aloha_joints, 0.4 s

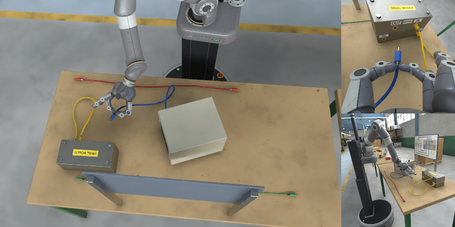R joints 62 48 26 126 14 -40 58, 551 -340 978, 63 -33 -70, -30 -94 18, 3, tips 0 -16 159, 30 99 175, 0 10 161, -30 95 176. Torso joints 918. Base. Camera 1115 97 2408, -39 -11 -91, -19 98 -3
[1.086, 0.846, 0.450, 2.203, 0.246, -0.706, 1.016, 0.02, 0.000, -0.016, 0.159, 0.030, 0.099, 0.175, 0.000, 0.010, 0.161, -0.030, 0.095, 0.176, 0.918, 0.000, 0.000, 0.000]

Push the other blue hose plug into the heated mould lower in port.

[1.186, 0.993, 0.510, 2.007, -0.178, -0.430, 0.902, 0.00, 0.000, 0.000, 0.148, 0.030, 0.095, 0.176, 0.000, -0.015, 0.144, -0.030, 0.094, 0.176, 0.918, 0.000, 0.000, 0.000]
